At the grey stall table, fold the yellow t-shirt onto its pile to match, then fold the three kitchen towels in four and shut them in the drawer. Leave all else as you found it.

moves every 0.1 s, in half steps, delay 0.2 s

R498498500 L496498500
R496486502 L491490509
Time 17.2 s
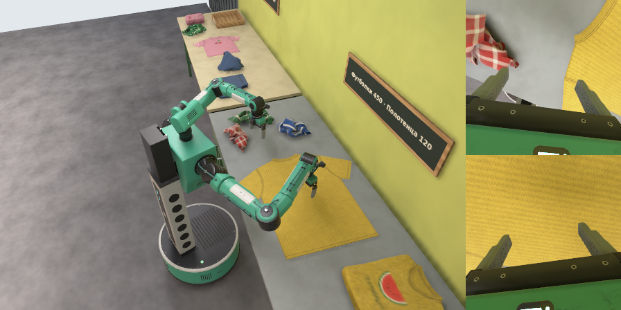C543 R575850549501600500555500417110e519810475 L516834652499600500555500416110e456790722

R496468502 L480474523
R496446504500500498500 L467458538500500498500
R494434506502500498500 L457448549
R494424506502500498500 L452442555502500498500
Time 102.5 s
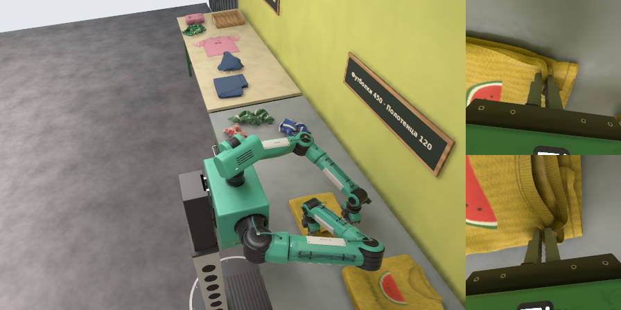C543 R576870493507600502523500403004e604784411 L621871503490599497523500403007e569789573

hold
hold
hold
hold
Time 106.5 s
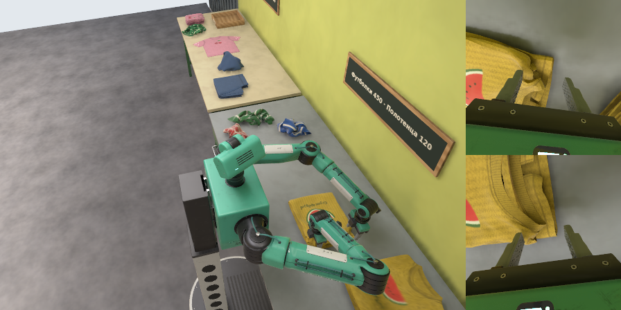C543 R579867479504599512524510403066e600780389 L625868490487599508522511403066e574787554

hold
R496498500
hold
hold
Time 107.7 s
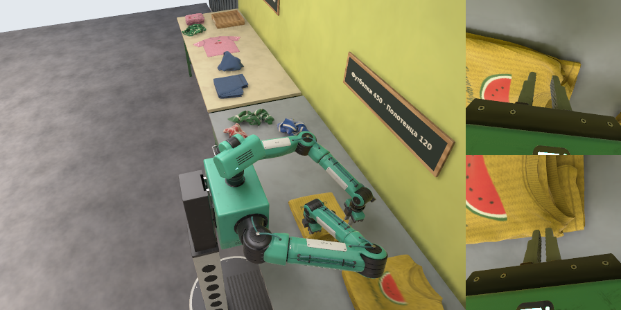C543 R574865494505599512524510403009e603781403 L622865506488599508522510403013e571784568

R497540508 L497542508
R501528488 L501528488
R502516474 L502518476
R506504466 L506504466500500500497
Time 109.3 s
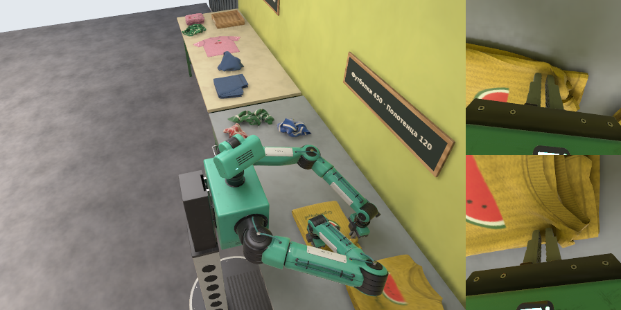C543 R579875477505599512524510403009e600785390 L627876488487599508522510403008e573792551

R508496465500500500506e485492463 L506496466500500500503
R506482472 L504480474
R505466484500500500522 L501464484500500498525
R501458508 L494454504502500498500
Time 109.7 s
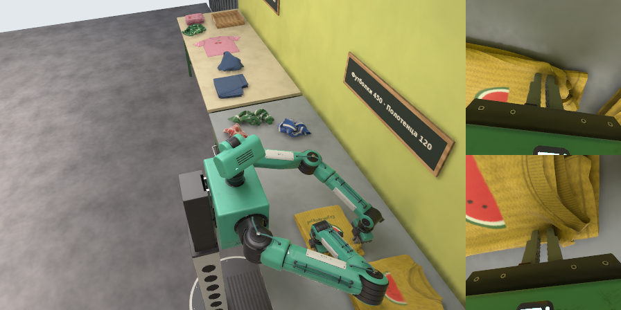C543 R581874469504599512524511403015e597783381 L628875481487599508522510403011e574793543

R494460528502500500521 L486456525502500500523
R491472545 L483470543
R489486547 L483486547
R492494533e512500535 L488494531
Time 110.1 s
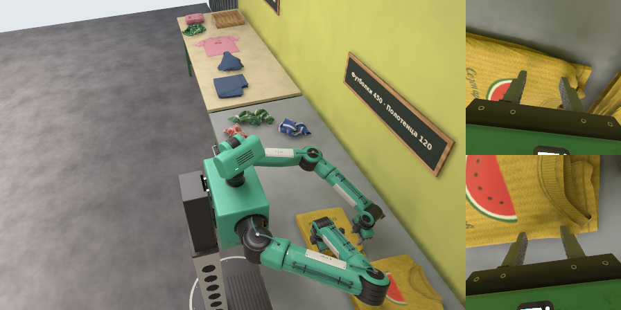C543 R581867471505599513524512404055e596779380 L627867483488599509522511403055e574788545

R495498512e505498516 L493496511
Re502494502
Le502500494
hold
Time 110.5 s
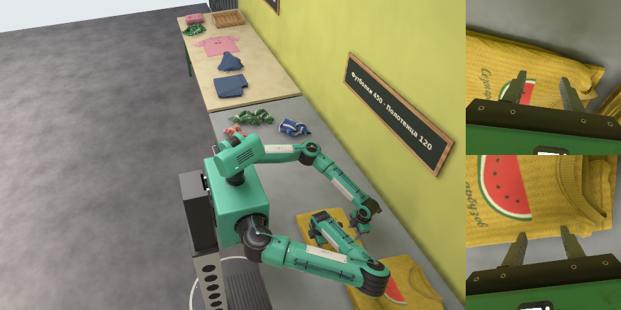C543 R580866477504599513524512404055e599778386 L625866488487599509522511403055e574787552

L498496504
hold
hold
R498498502
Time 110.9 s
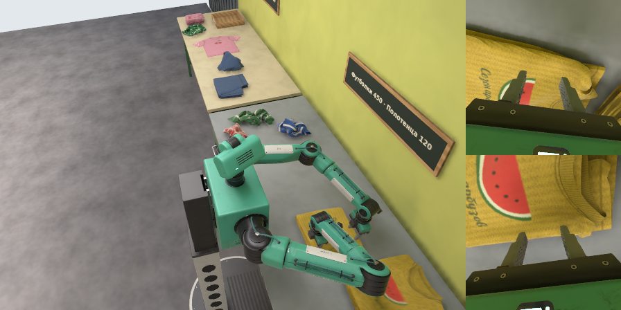C543 R580866477504599513524512404055e599778386 L625866488487599509522511403055e574786552

L498498502
hold
R498498502
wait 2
R502498476498500500500 L505498480
R507498451496500500500 L511498457498500498497
R510498437496500498500 L512498443496500498500
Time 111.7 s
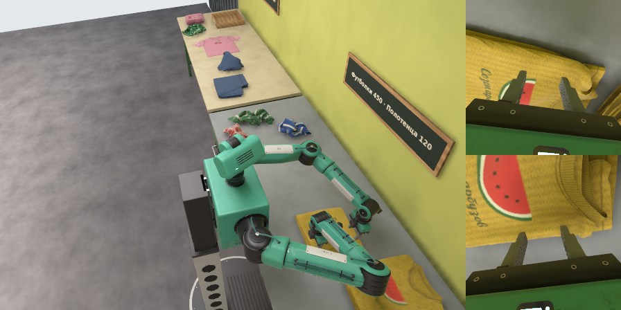C543 R580866477504599513524512404055e599778386 L626866488487599509522511403055e574786552

R510498437494500498500 L512500445494500498500
R508500439 L514500447494500498500
R508500445494500500500 L513500451
R506498464 L506498470498500498500
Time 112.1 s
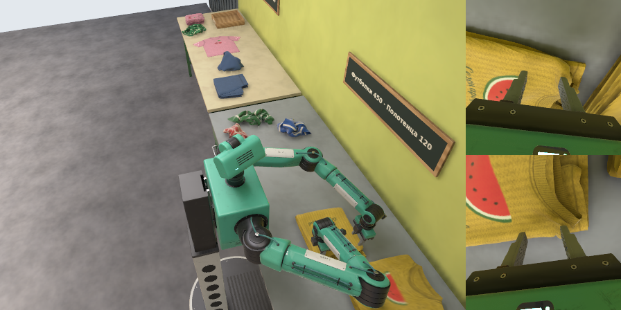C543 R582866465505599510524509403055e595776376 L628866478488599506522509403052e574789542

L501498490
hold
hold
hold
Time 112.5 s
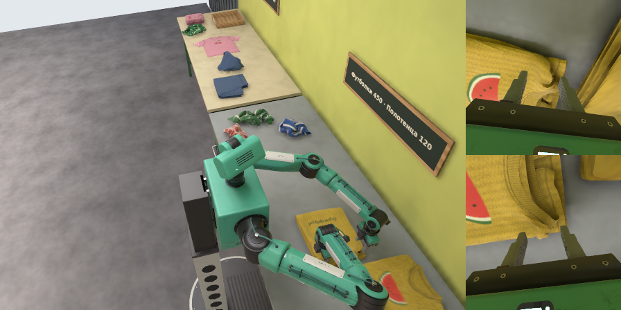C543 R583866457504600508524507403055e591776368 L630866471488599505523507403052e574790535

hold
hold
R496498500
hold
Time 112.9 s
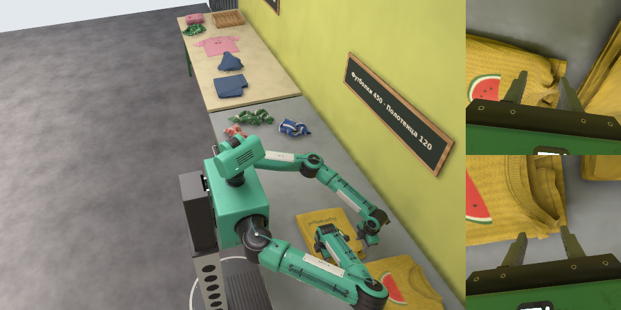C543 R583866458505600508524507403055e591776368 L630867471488599504523507403052e574790535

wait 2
R498512500500500498500 L498510500
R496524500 L500524500498500500500
R496530500e505516512 L500530502
R498530502e507512512 L500528502e497516482
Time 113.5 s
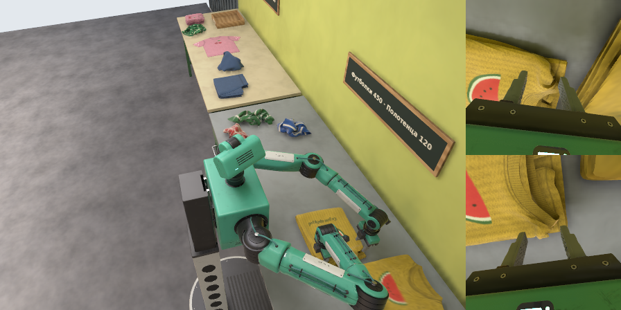C543 R583866457505600508524506403055e591776368 L631867471488599504523507403052e574791534

R498530502 L500528502
R496526500 L500526502
R496516500 L498518500
R498504502
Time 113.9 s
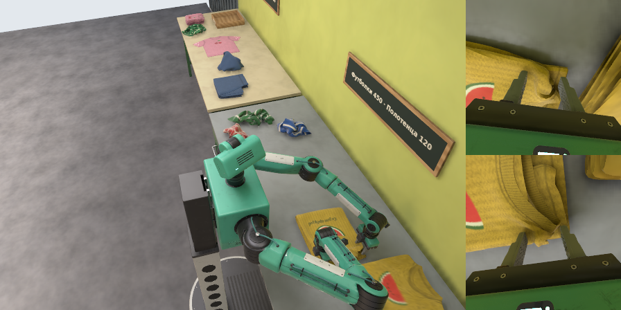C543 R583873458505600508524506403055e592779370 L631874471488599504523506403052e573794532

L498498502500500498497
L496498502498500500509
L496498502498500500500
hold
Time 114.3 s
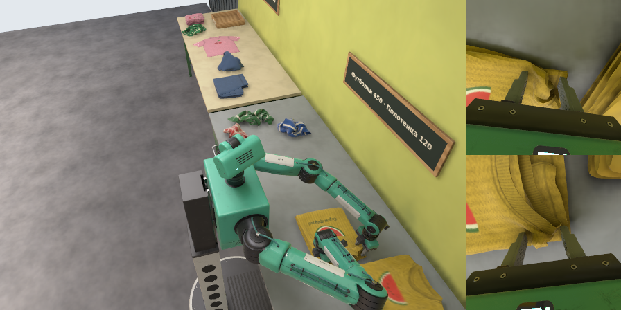C543 R583875458505600508524506403055e592781371 L631876471488599504523506403049e573796531

hold
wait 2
R498500500
R498504500 L498502502
R498506502 L496504502
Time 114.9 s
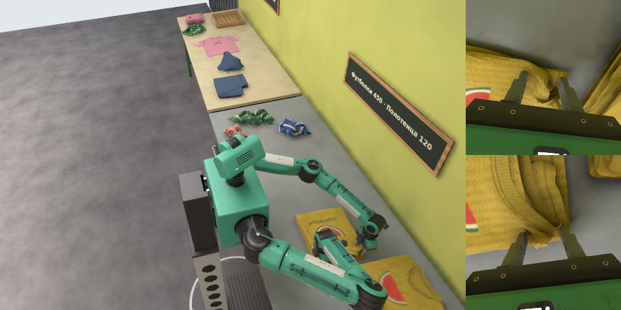C543 R583875458505600508524506403055e592781371 L631876471488599503523505403051e573796532

R498506502 L496506500
R498504502 L496506502
R498504500 L496506502
L496504502
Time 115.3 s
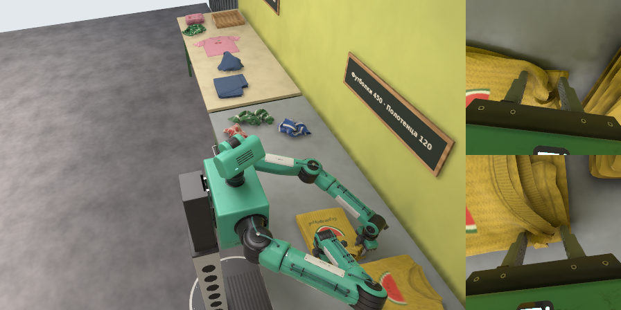C543 R583877458505600508524506403055e592782371 L631877471488599503523505403051e573796532

R498502502
R498504502 L498504502
hold
hold
L496504502
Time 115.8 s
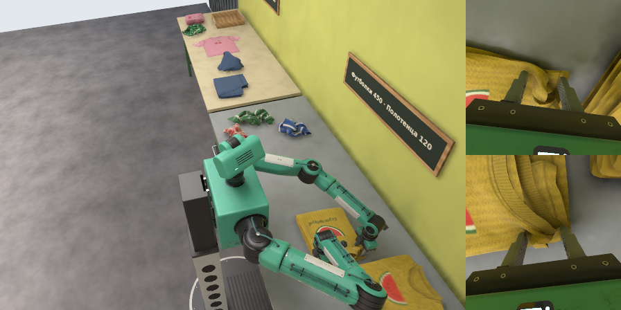C543 R583877458505600508524506403055e592782371 L631878471488599503523505403051e573797531

R498504502498500498496 L496506502500500500495
R498504504 L496504504
R496504506500500500494 L496504506500500500490
R496504506 L496506506
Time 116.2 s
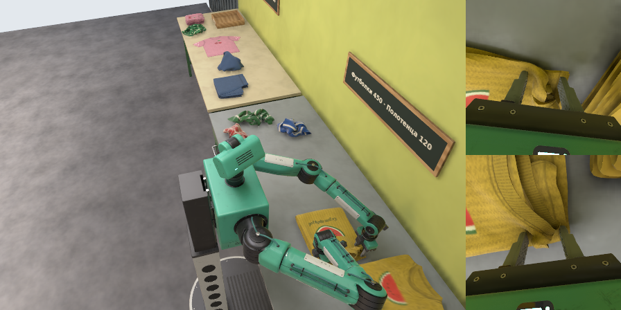C543 R583877458506600507524506403051e592782371 L631878471489599503522505403046e573797531

R496504506500500500494 L496504506500500500496
R496504506 L496504506
R498504506498500500494 L496504506500500500494
R496504506 L495506508
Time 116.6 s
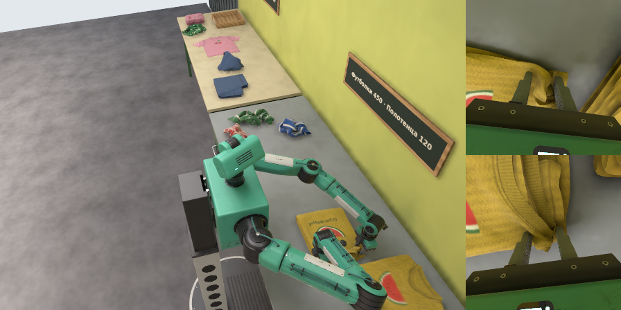C543 R583877459506600508524506403040e592783372 L631878472488599503522506403036e573797532

R496504506500500500494 L494504506498500500495
R496504506 L497504508
R498504506500500500493 L496506506500500500494
R496504506 L496504506
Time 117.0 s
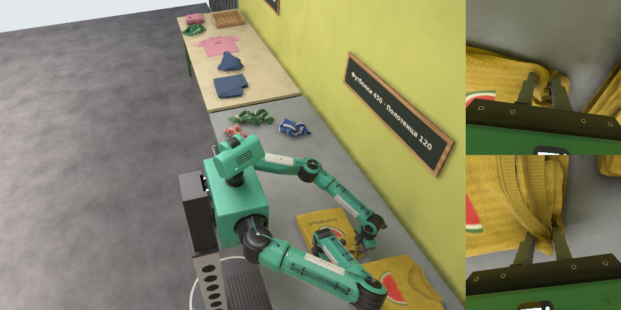C543 R582877460506600508524506403029e593783373 L631878473488599503522506403026e573797534

R496504506498500500493 L496504506500500500494
R496504506 L497506508
R496504506498500500492 L497506508498500500493
R496504506 L495504508
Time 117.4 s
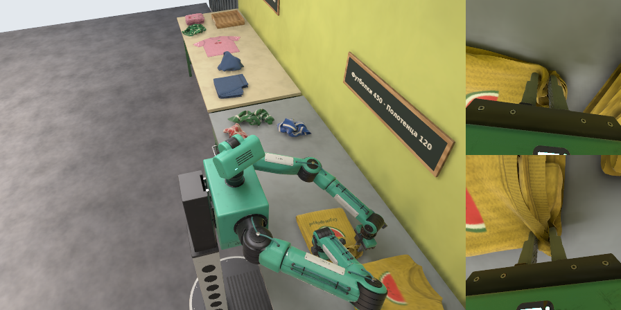C543 R582877461506600508524506403019e594783374 L630878474488599504522506403017e573797534

R497506508500500500492 L497504508500498500494
R497504508 L497506508
R496504506500500500494 L497506508500500500495
R496506506500500500494 L497504510500500500495
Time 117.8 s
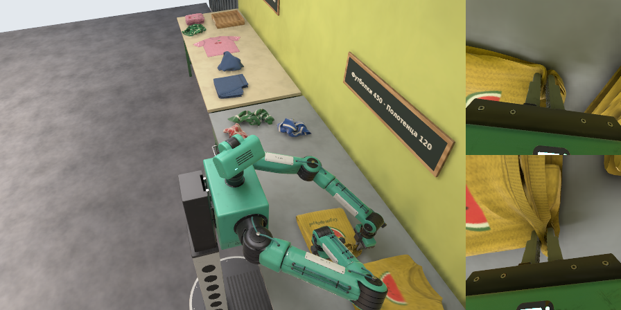C543 R582877462506600508524506403012e594783375 L630878474488599503523506403009e573797536

R496506506500500500495
hold
R496504504 L496506504
hold
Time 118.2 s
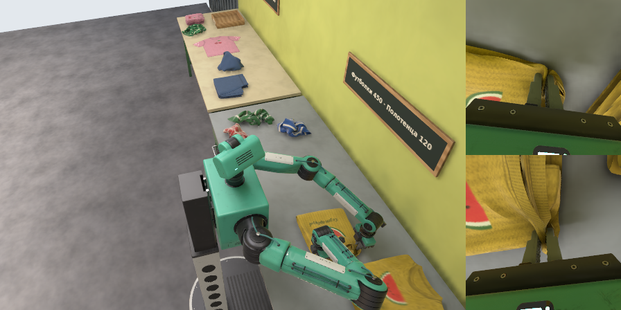C543 R582877463506600508524506403011e595783376 L630878475488599503523506403007e573797537

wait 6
R496496504 L499496508
R496488506 L497486510
R497476508 L497474512
R495466510 L495464510498500498500
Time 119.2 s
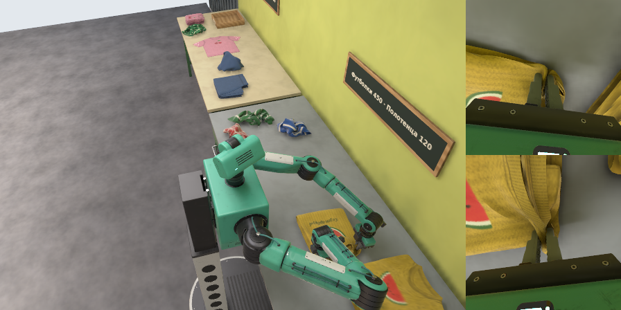C543 R582876463506600508524506403010e595783377 L630878475488599503523506403007e573797537

R495460510 L495460510
R495460510498500500500 L495458510
R497460510 L495458510
R495462510 L495460510
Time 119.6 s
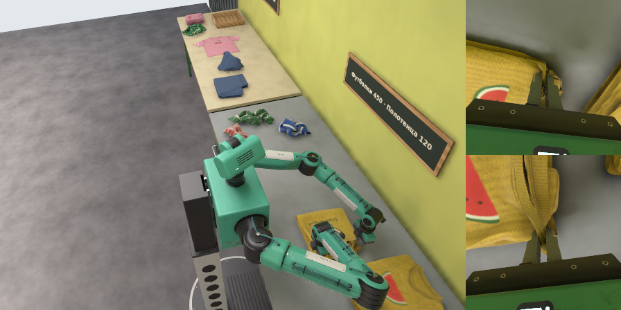C543 R581871465506600508524506403010e595780377 L629872477489599503523505403006e574793542

R495472508 L497468508
R496480506e502482506 L496478504
R498490502e502490504
hold
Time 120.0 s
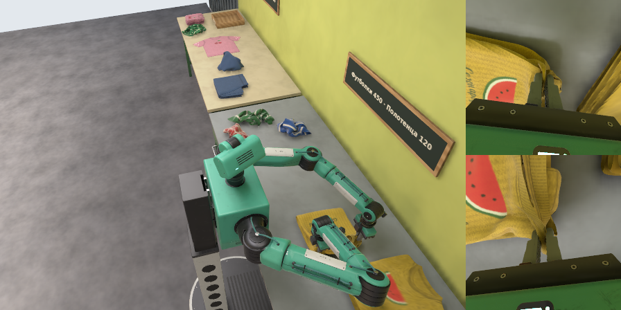C543 R581863466505600507524505403010e596777378 L629864479489599503523505403006e574789546

hold
hold
hold
L496496502
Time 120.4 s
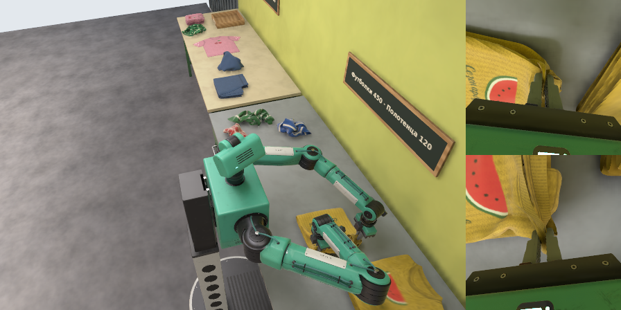C543 R581862467505600507524505403010e596775378 L629863479489599503523505403006e574788546

R496498502
hold
R498498502
R498498502
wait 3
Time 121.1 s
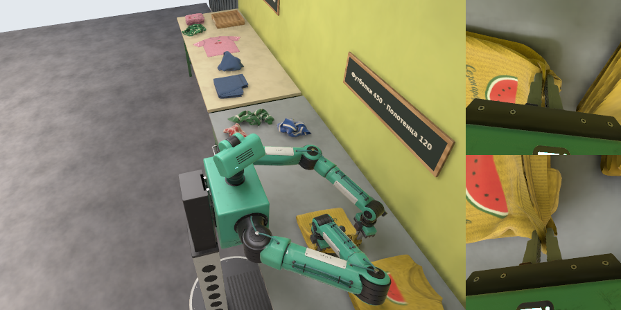C543 R581862467505600507524505403010e596775378 L629863479489599503523505403006e574788546

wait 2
R497484508498502498500 L495484508
R493470519 L493470517498500498500
R492458527496500498500 L492456525496500498500
R490452529 L490450529
R490444529496500498500 L490444531496500500500
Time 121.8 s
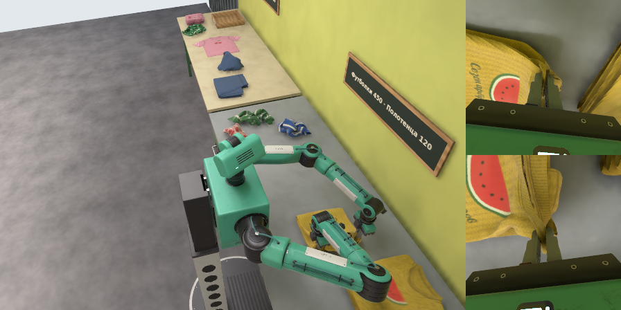C543 R580858469506600506523504403010e597774380 L628860481489599502523504403006e574786549

R490442529 L488442531
R490442529498500500500 L488440529498498498500
R488442529496498500500 L488442527498498498500
R490442527 L488442529
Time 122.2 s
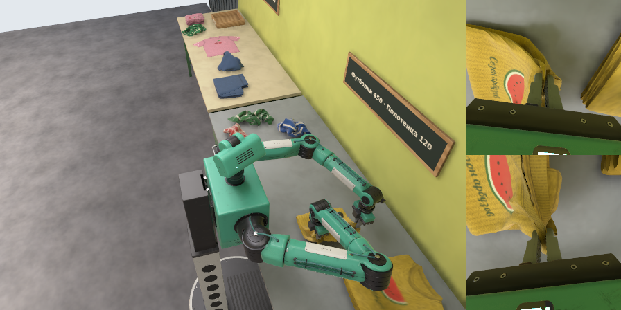C543 R579847475507600504523502403010e599768387 L627848487489599500523502403006e574781558

R490444525e500464524 L488442527496500500500
R490444523e497464520 L490442525e490470525
R490444523498498498500e498464524 L490444525498498500500
R491442521 L490440523500496500500
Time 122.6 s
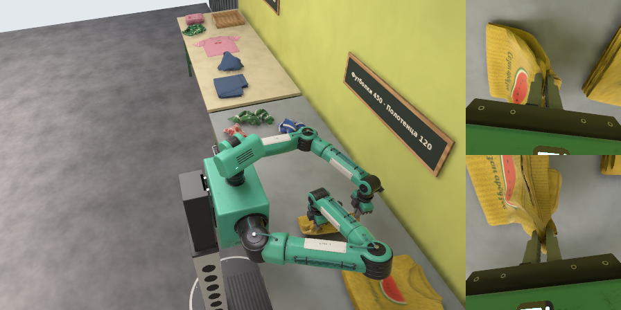C543 R577836480507600502524500403010e600761392 L625837493490599497524500403006e572775566

R491444519500496500500 L488446523500496500500
R491444515500494500500 L488444525500496500500
R491444511500490500500 L486444527500492500500
R491444509500488500500 L482442529500490500500
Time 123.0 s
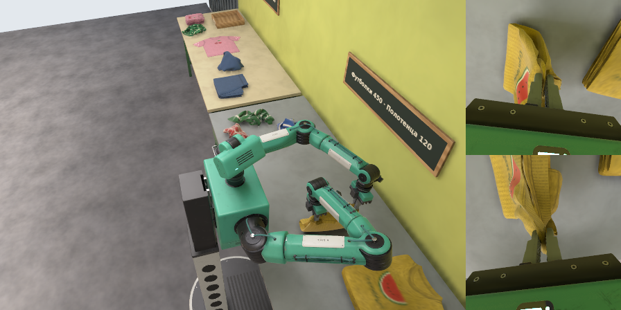C543 R575824484507600502526500403010e599754396 L623826498490599497526500403006e570769571

R492444507500486500500 L482442531500488500500
R494444504500484500500 L482444529500486500500e484470527
R496446500500482500500 L482448529500484500500e484470525
R496452496500482500500 L482450525500484500500e484472523
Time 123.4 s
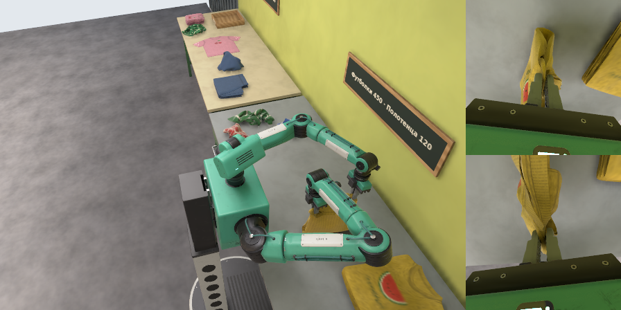C543 R574813485507600502535500406010e598748397 L620814504491599496533500406006e567763578

R496456494500482500500 L480454523500484500500
R497458492500480500500e491484485 L479458521500482500500
R499464488500480500500 L479464519500482500500
R503468482500478500500 L479468513500482500500
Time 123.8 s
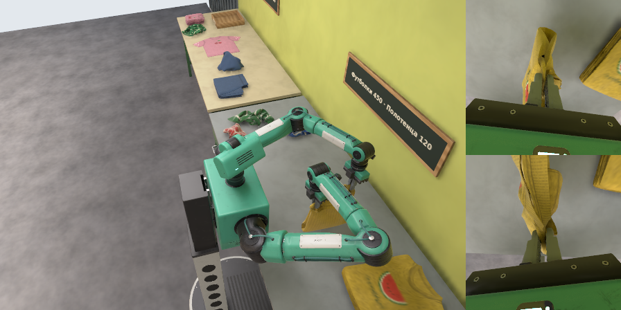C543 R574803484506600503546500411010e596744394 L617804509491600495544500410006e563757583

R504470476500476500500 L481470509500480502500
R506472470500474500500 L478470505500478502500
R510472465500472498500 L476470502498476500500
R512474463500470500500 L474474498500474500500
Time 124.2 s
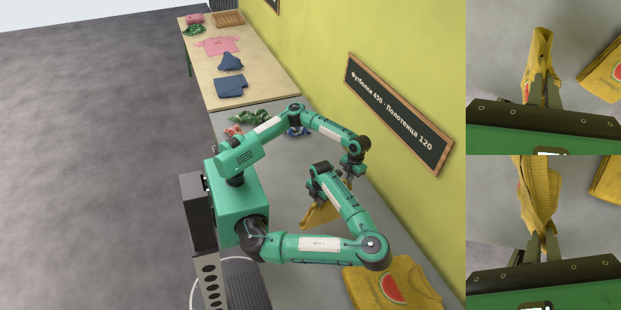C543 R575797480506600504560500420010e594743389 L613798512491599494556500417006e561753587

R513474461500470500500 L472476496500474500500
R515478457500468500500 L471478492500474500500
R517480457500468500500 L471480490500472500500
R517484459498468500500 L471484490500472500500
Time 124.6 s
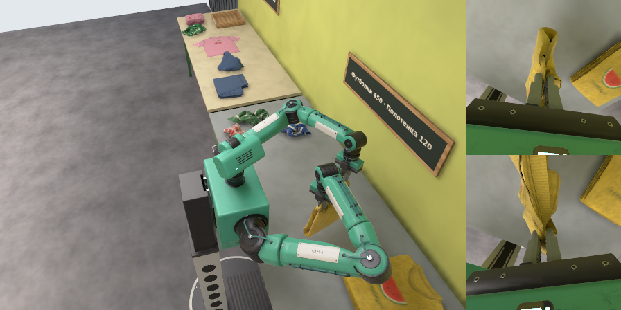C543 R578792472505600505576500434009e591745380 L608793511493599493570500429006e558750590

R520488463498468498500 L471488488498474500500
R520492467500470498500e483516463 L473492488498474500500e492484503
R522496466500472500500 L475494486500474500500
R520496467500472500500 L475496484500476500500
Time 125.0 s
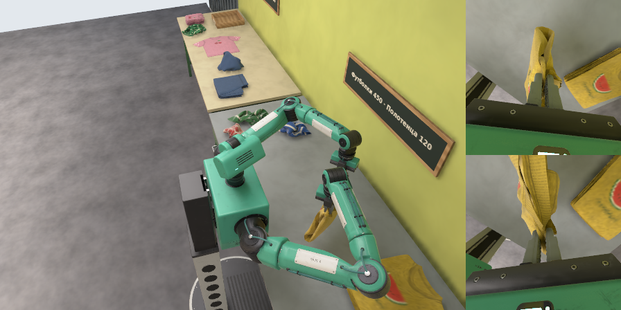C543 R582789464504600506589499454009e587749371 L603790509494599491582500443006e556748592

R520498469500470500500 L475498482500476500500
R522498470500472500500 L475498482500476500500
R522498472500472500500 L477498480500476500500
R522498472500472498500 L476498478498478500500
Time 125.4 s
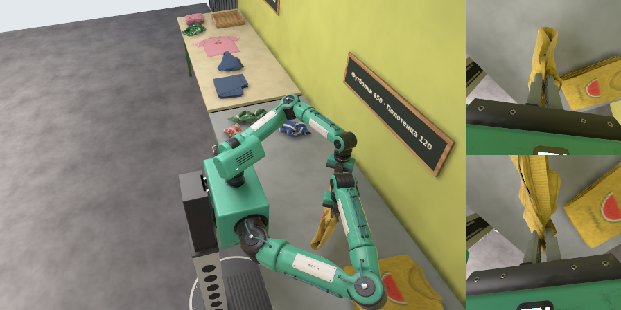C543 R587789457502600507596500473009e584753363 L598790505496599491591500459006e555744592

R522498472500472498500 L476498476498478500500
R522498472500474500500 L476498474500476500500
R522498472500474500500 L478498471500476500500
R520496475500476500500 L482498473500480500500
